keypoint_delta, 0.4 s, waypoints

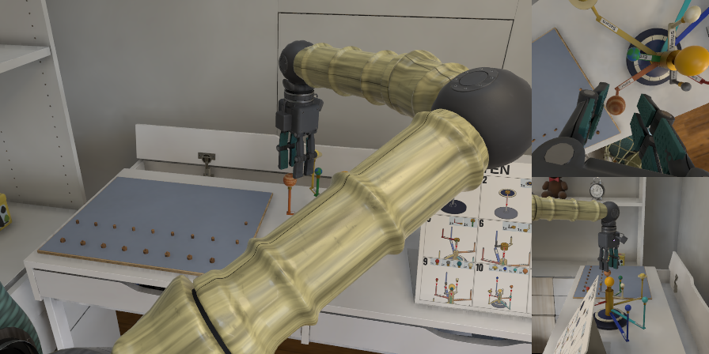R 67 462 954, -1 100 0, 55 0 -83, 43. Camera 669, 0 46 89, 100 0 0

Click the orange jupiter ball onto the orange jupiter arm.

R494413464478501535526500462
